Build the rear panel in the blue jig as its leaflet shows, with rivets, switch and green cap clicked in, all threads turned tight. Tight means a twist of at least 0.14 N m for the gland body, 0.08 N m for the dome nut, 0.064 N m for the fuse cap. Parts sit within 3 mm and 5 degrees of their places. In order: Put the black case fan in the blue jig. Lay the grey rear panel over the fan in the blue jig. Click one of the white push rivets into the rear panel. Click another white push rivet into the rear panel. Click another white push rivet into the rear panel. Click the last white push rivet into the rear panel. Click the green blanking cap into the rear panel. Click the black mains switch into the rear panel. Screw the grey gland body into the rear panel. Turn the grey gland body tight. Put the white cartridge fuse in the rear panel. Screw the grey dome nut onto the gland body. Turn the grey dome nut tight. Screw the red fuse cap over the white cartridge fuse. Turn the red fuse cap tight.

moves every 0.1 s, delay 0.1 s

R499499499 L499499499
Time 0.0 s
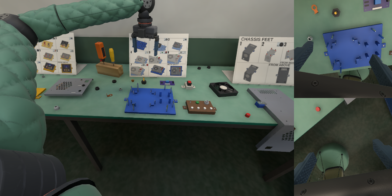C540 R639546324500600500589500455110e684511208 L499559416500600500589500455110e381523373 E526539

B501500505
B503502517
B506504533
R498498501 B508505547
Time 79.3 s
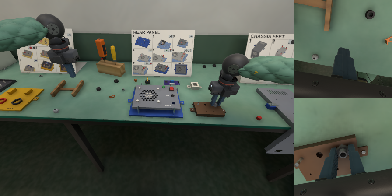C542 R588610363500600500600500495021e684537283 L409581385500600500600500495000e320534295 E503541

R501490499
R498482499500499500500
R493477498500497500500
R485474498500492500500
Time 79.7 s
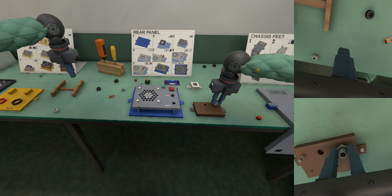C542 R588606363500600500600500495021e684536283 L409581385500600500600500495000e320534295 E503541

R475470498500486500500
R464474496500480500500e484485528
R456483495500475501500e479484534
R451492495500472501500e474487540
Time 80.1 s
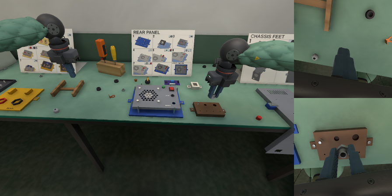C542 R578595363500600500599500515021e680530289 L409581385500600500600500495000e320534295 E503541

R449497496500471500500e472491543
R449499495500471500500e470493543
R450499495500471501500e468493541
R451501495500472501500
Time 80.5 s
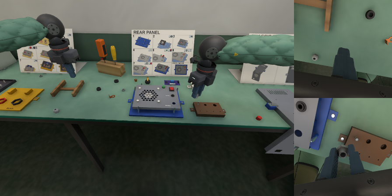C542 R556593361500600500584500555021e669525306 L409581385500600500600500495000e320534295 E503541

R454504495500475500500
R463509496500480500500
R477514497500489501500
R490513498500496501500
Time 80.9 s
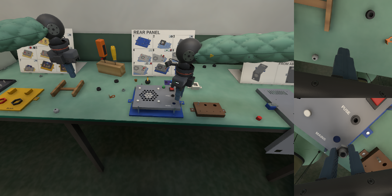C542 R537596359501600500558500582021e656524321 L409581385500600500600500495000e320534295 E503541

hold
hold
hold
R500499499
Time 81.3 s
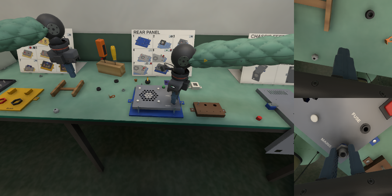C542 R534599359500600499555501584021e654526324 L409581385500600500600500495000e320534295 E503541

hold
hold
R501501499e498500502
R501503499
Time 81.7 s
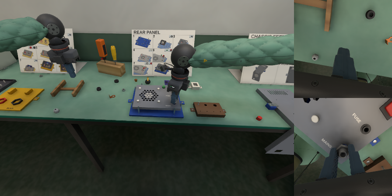C542 R534599359500600499555500584021e654526324 L409581385500600500600500495000e320534295 E503541

R501504499
R501504499
R501503499
R501500499500504500500
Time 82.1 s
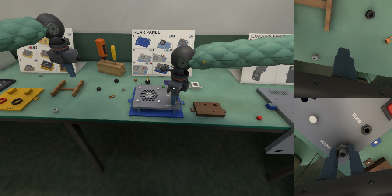C542 R534601359500600500555500584021e654526324 L409581385500600500600500495000e320534295 E503541

R501500499500522500500
R501500499500542500500e498498502
R501500499501552500500
R501500499501554500500e496495502
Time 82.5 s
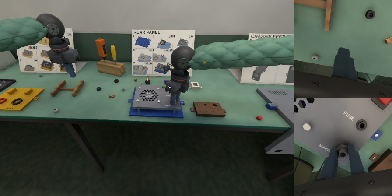C542 R534601359500600500578500562021e653525324 L409581385500600500600500495000e320534295 E503541

R501500499500553500500
R500500499500553500500e495496503
R500500499500554500500
R500500499500554500500e497495502
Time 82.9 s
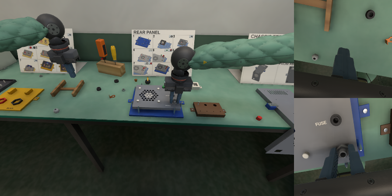C542 R534601359500600500599500486021e653523324 L409581385500600500600500495000e320534295 E503541

R501500499500555500500
R501500499500553500500e496495502
R500500499500553500500
R500500499500554500500e495495503
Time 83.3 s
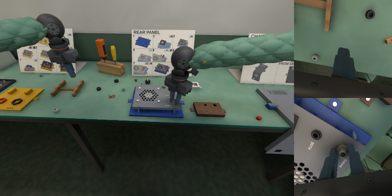C542 R534602359500600500550500413021e652519323 L409581385500600500600500495000e320534295 E503541

R500500499500553500500
R500500499500555500500e494495503
R500500499500555500500
R500500499500555500500e494494503
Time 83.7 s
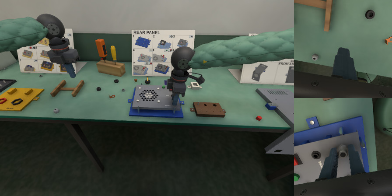C542 R534602359500600500483500401021e651517323 L409581385500600500600500495000e320534295 E503541

R500500499500553500500
R500500499500553500500e494493503
R500499499500554500500
R500499499500554500500e494493502
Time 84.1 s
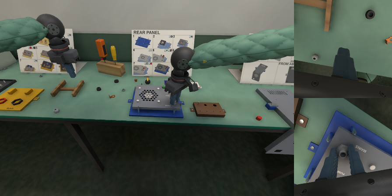C542 R534602359500600500417500444021e650513323 L409581385500600500600500495000e320534295 E503541

R500499499500554500500
R500499499500554500500e495493502
R500499499500553500500
R501499499500554500500e494491502
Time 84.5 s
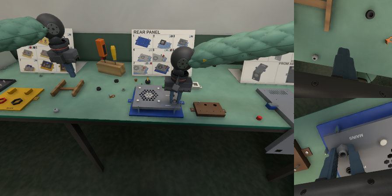C542 R534601359500600500402500521021e649509322 L409581385500600500600500495000e320534295 E503541

R501499499500554501500
R500498499500551500500e494492502
R501498499500532500500
hold
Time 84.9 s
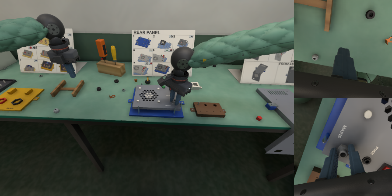C542 R534602359500600500446500584021e647505322 L409581385500600500600500495000e320534295 E503541

hold
hold
R500498499500500500510
R500498499500500500509
hold
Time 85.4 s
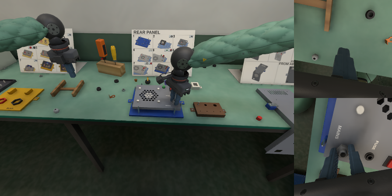C542 R534602359500600500455501589021e647505322 L409581385500600500600500495000e320534295 E503541

hold
R501499499500489501500
R501499499500469501500e501508503
R501500499500454500500
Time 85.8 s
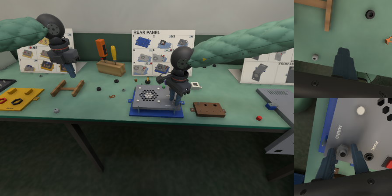C542 R534602359500600499443500582030e648506322 L409581385500600500600500495000e320534295 E503541

R501499499500450500500
R501499499500449500500e501512505
R501499499501450500500
R501499499500449500500e501510504
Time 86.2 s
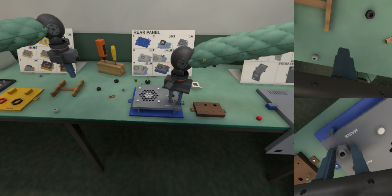C542 R534602359500600499405500532030e649509322 L409581385500600500600500495000e320534295 E503541

R501499499500449500500
R500499499500450501500e502510503
R501499499500449501500
R501499499500450500500
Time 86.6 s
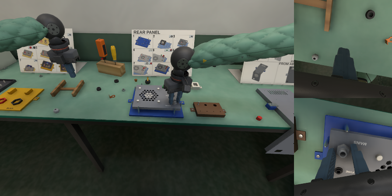C542 R534602359500600500410500457030e650513323 L409581385500600500600500495000e320534295 E503541

R501499499500449500500e498511505
R501499499500449500500
R500499499500449500500e500509504
R500499499500449500500
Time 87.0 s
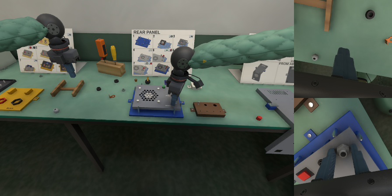C542 R534601359500600500464500407030e651516323 L409581385500600500600500495000e320534295 E503541

R501499499500448500500e500508503
R501499499500448501500
R501498499500449501500e501508502
R501499499500449500500
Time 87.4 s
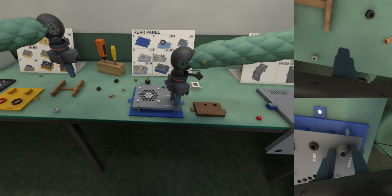C542 R534601359500600500547500412030e652520323 L409581385500600500600500495000e320534295 E503541

R501499499500450500500e498508504
R500499499500450500500
R500498499500449500500e499509504
R501499499500460500500
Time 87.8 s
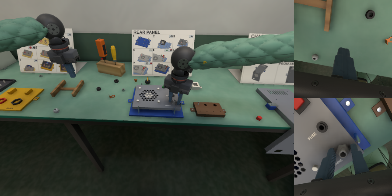C542 R534601359500600500591500459030e653522324 L409581385500600500600500495000e320534295 E503541

R501499499500480500500
hold
hold
R501499499500500500470
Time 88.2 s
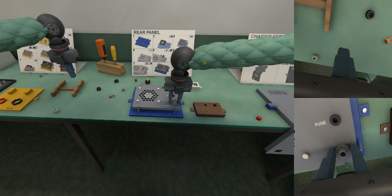C542 R534602359500600500600500495030e653524324 L409581385500600500600500495000e320534295 E503541

hold
hold
hold
R500499499500504500500
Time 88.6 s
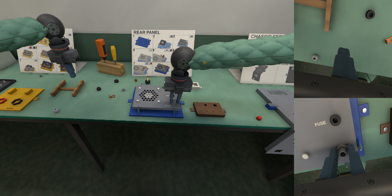C542 R534602359500600500600500495021e653524324 L409581385500600500600500495000e320534295 E503541

R500499499500522500500e498497502
R500499499501540500500
R501499499501549500500e498495501
R501499499500550501500
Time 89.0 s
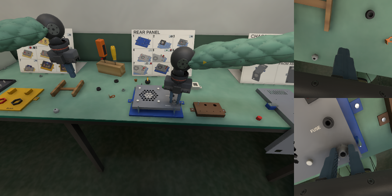C542 R534602359500600500593500464021e652522324 L409581385500600500600500495000e320534295 E503541

R500499499500551500500e495496503
R500499500501551500500
R500499500501551500500e497495502
R501499499500551500500
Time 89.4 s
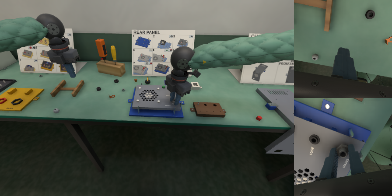C542 R534602359500600500543500410021e652520324 L409581385500600500600500495000e320534295 E503541

R501499499500550500500e497493501
R501499499501551500500
R501499499501552500500
R501499499500551500500e495495502
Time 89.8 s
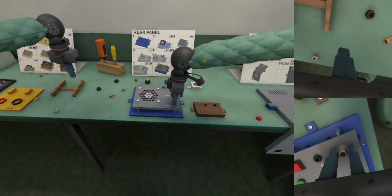C542 R534602359500600500469500405021e651516323 L409581385500600500600500495000e320534295 E503541

R500499499500550500500
R500499499501551500500
R500499499500551500500e494493503
R501499499500551500500
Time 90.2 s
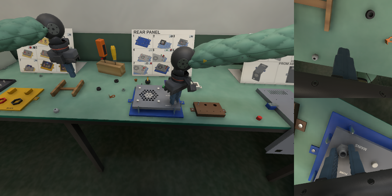C542 R534602359500600500412500452021e651514323 L409581385500600500600500495000e320534295 E503541

R501499499500551500500
R501499499500551500500e494493502
R501499499500551499500
R500499499500551500500
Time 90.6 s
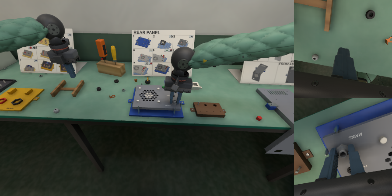C542 R534602359500600500404500526021e649510322 L409581385500600500600500495000e320534295 E503541

R500499499500551500500e493493502
R501499499500548500500
R501499499500529500500
R501499499500510500500
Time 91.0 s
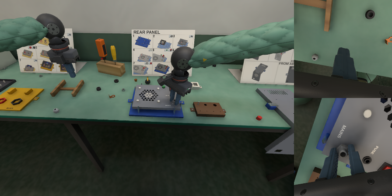C542 R534602359500600500447500585021e648505322 L409581385500600500600500495000e320534295 E503541

R500499499500502500500
hold
hold
R501499499500500500510
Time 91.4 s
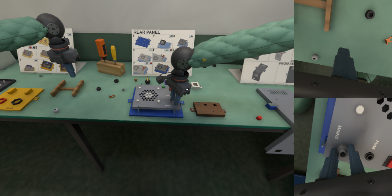C542 R534602359500600500455500589021e647505322 L409581385500600500600500495000e320534295 E503541

R501499499500500500509
hold
hold
R501499499500496500500
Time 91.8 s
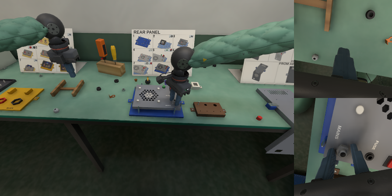C542 R534602359500600500455500590030e648505322 L409581385500600500600500495000e320534295 E503541

R501499499500477500500e497505505
R500499499500457500500
R500499499500448500500
R501499499500447500500e502513504
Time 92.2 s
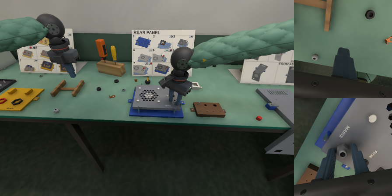C542 R534602359500600500422500563030e648507322 L409581385500600500600500495000e320534295 E503541

R501498499500446500500
R501499499500447500500e501511504
R501499499500446501500
R501499499500447500500e501510504
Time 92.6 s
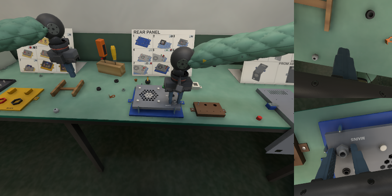C542 R534602359500600500401500488030e649511323 L409581385500600500600500495000e320534295 E503541

R501499499500446500500
R500499499500446500500e500509504
R501499499500447500500
R501499499500445500500e500510504
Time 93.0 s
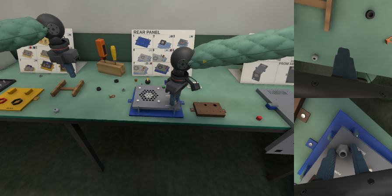C542 R534602359501600500440500420030e651515323 L409581385500600500600500495000e320534295 E503541

R501499499500446500500
R500499499500446501500e500509503
R501499499500446500500
R501498499500446500500
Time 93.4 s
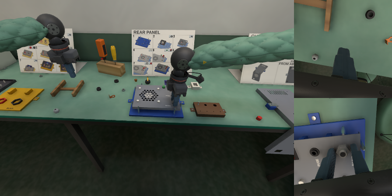C542 R534602359500600500516500401030e652518323 L409581385500600500600500495000e320534295 E503541

R501499499500446500500e500508503
R501500499500447500500
R500498499500446500500
R500499499500446500500e499509504
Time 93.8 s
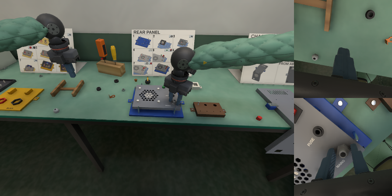C542 R534602359500600500588500452030e653522324 L409581385500600500600500495000e320534295 E503541

R501499499500446500500
R501499499500446500500e499508503
R501499499500446500500
R500498499500445500500e497507504
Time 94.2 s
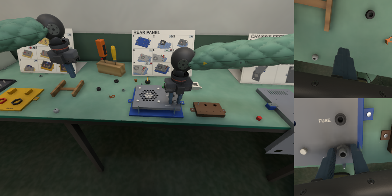C542 R534602359500600500598500520030e653524324 L409581385500600500600500495000e320534295 E503541

R500499499500446500500
R501499499500450500500e499507503
R501499499500469500500
R501498499500489500500
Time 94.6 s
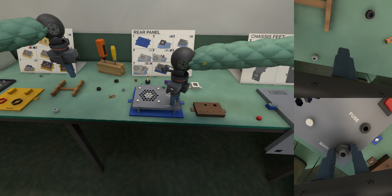C542 R534602359500600500558500581030e654527324 L409581385500600500600500495000e320534295 E503541

R501499499
hold
R501499499500500500470
hold
hold
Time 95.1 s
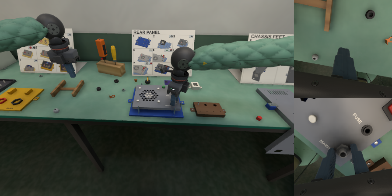C542 R534602359500600500554500584030e654527324 L409581385500600500600500495000e320534295 E503541

hold
R500499499500504500500
R500499499500523500500
R500499499500543500500e498497502
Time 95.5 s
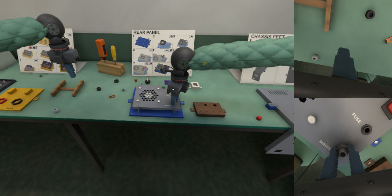C542 R534602359500600500560500580021e654527324 L409581385500600500600500495000e320534295 E503541

R501499499500551500500
R501499499500553500500e498495501
R501499499500553500500
R500499499500554500500e497495502
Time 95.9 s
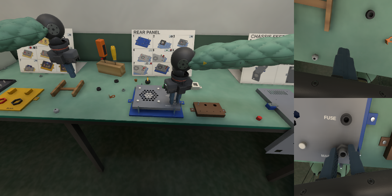C542 R534602359500600500600500506021e653524324 L409581385500600500600500495000e320534295 E503541

R500499499500553500500
R500499499500554500500
R501499499500554500500e496495502
R501499499500553500500
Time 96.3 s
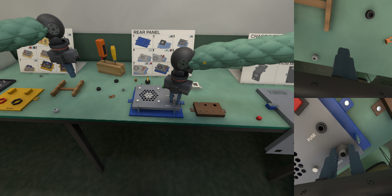C542 R534602359500600500580500440021e653522324 L409581385500600500600500495000e320534295 E503541

R500499499500553500500
R500499499500555500500e494495503
R500499499500554500500
R500499499500555500500e495494502
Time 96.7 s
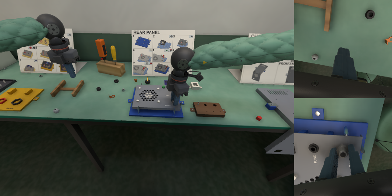C542 R534602359500600500513500401021e652519324 L409581385500600500600500495000e320534295 E503541

R501499499500554500500
R501499499500553500500e495493502
R501499499500553500500
R500499499500554500500
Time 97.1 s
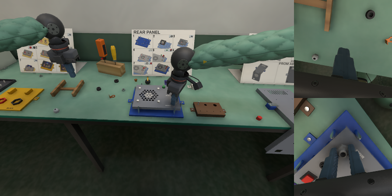C542 R534602359500600500437500422021e651516323 L409581385500600500600500495000e320534295 E503541

R500499499500554500500e494494503
R500499499500553500500
R500499499500553500500e495493502
R501499499500554500500
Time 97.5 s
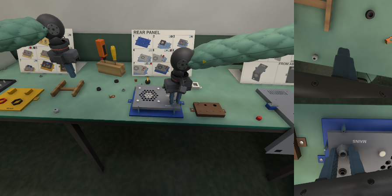C542 R534602359500600500400500492021e650512323 L409581385500600500600500495000e320534295 E503541

R501499499500554500500e495493502
R501499499500553500500
R500499499500553500500e494492502
R500499499500550500500
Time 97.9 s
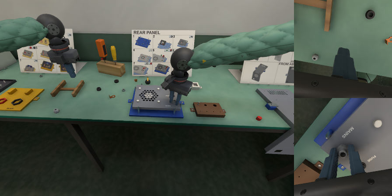C542 R534602359500600500425500566021e648508322 L409581385500600500600500495000e320534295 E503541

R500499499500531500500
R501499499500512500500
hold
hold
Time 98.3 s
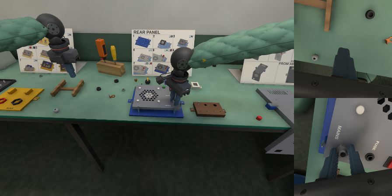C542 R534602359500600500455500589021e647506322 L409581385500600500600500495000e320534295 E503541

R501499499500500500510
R501499499500500500509
hold
hold
R500498499500496500500
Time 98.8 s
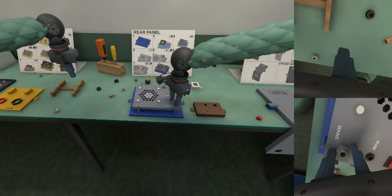C542 R534602359500600500455501590030e648506322 L409581385500600500600500495000e320534295 E503541

R500498499500478500500e499505504
R501499499500460501500
R501499499500451501500e501511504
R501499499500449500500
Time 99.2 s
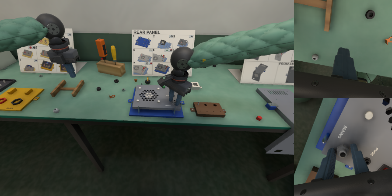C542 R534602359500600499430500572030e648507322 L409581385500600500600500495000e320534295 E503541

R501498499501450500500
R501499499500449500500e501511504
R501499499500449500500
R500499499500450500500e501509504
